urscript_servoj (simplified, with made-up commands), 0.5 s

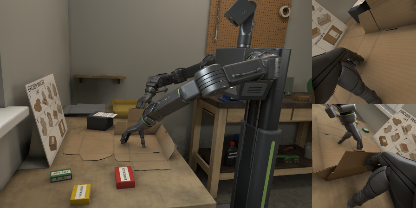R joints 47 59 -62 114 67 -46 12, 483 -158 904, -1 17 -98, 77 63 10, 78, tips 12 -6 105, 18 86 105, 3 84 105, -11 85 102, -23 84 88. L joints 83 24 -119 84 47 -26 57, 570 31 813, 4 -3 -100, -79 61 -5, 81, tips 13 11 103, 18 -89 104, 3 -90 105, -11 -90 102, -24 -88 86. Torso joints 734. Base. Camera 716 1017 1221, -23 -95 -21, -97 22 5
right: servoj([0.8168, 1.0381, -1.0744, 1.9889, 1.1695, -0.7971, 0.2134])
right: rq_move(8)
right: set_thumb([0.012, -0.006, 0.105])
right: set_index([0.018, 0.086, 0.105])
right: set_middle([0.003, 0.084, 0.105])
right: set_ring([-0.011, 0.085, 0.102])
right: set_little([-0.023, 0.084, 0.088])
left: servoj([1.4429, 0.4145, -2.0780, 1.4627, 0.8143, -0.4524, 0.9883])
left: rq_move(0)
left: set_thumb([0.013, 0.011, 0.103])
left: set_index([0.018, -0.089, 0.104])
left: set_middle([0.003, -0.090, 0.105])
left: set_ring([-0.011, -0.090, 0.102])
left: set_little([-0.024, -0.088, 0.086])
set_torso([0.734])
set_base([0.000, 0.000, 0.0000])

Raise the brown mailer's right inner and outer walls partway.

right: servoj([1.0229, 0.9057, -1.0695, 1.9404, 1.3037, -1.0364, 0.0303])
right: rq_move(0)
right: set_thumb([0.013, -0.008, 0.105])
right: set_index([0.019, 0.089, 0.105])
right: set_middle([0.003, 0.086, 0.105])
right: set_ring([-0.011, 0.088, 0.102])
right: set_little([-0.024, 0.087, 0.087])
left: servoj([1.6433, 0.6183, -2.0965, 1.7688, 0.8731, -0.5181, 0.9732])
left: rq_move(2)
left: set_thumb([0.013, 0.006, 0.104])
left: set_index([0.018, -0.086, 0.104])
left: set_middle([0.003, -0.087, 0.105])
left: set_ring([-0.010, -0.086, 0.102])
left: set_little([-0.024, -0.086, 0.087])
set_torso([0.731])
set_base([0.000, 0.000, -0.0002])
